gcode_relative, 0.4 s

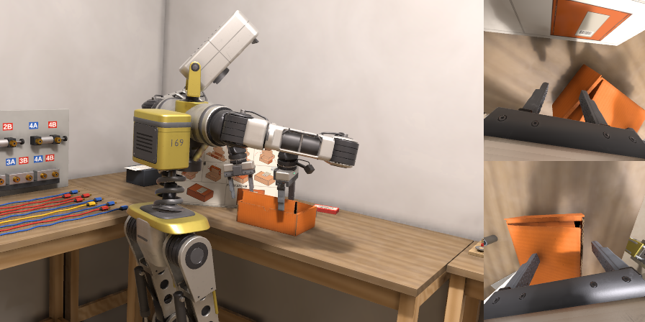R 357 -142 103, 12 4 -99, -89 -45 -12, 100. L 349 77 81, 10 -18 -98, 62 -76 21, 60. Base. Camera -927 -1347 538, 65 74 -17, 75 -65 7

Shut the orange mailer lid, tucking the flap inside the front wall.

T1 G91 G1 X-11.3 Y-3.4 Z-16.3 A-0.2 B-0.5 C0.0 S99.6
T2 G91 G1 X-0.5 Y3.7 Z14.4 A0.0 B0.0 C0.0 S59.9
